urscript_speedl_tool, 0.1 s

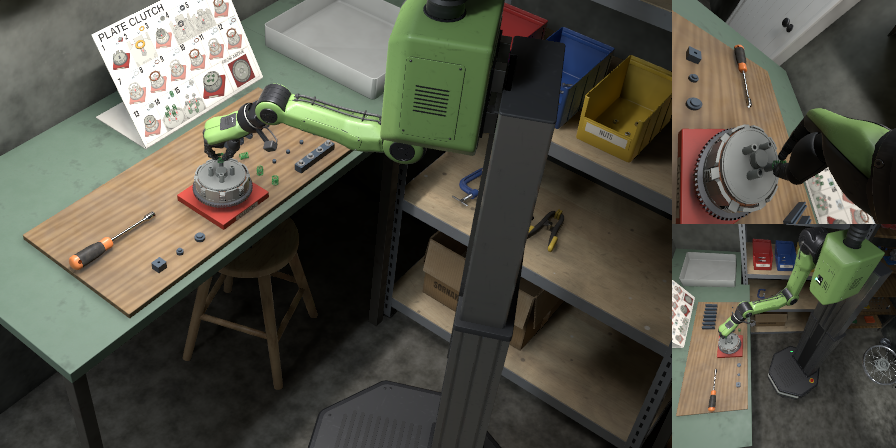R -212 1339 1626, -11 94 33, -99 -9 -6, 0, tips 16 35 124, 16 57 125, 7 44 68, -10 41 60. Base. Camera 2317, 3 69 73, 100 -4 0

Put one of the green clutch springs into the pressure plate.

speedl(in_tool([0.007, -0.004, 0.011, 0.21, 0.00, -0.15]), a=5)
rq_move(255)
set_thumb([0.000, 0.000, 0.000])
set_index([0.000, 0.000, 0.000])
set_middle([0.000, 0.000, 0.000])
set_ring([0.000, 0.000, 0.000])
set_base([0.000, 0.000, 0.00])
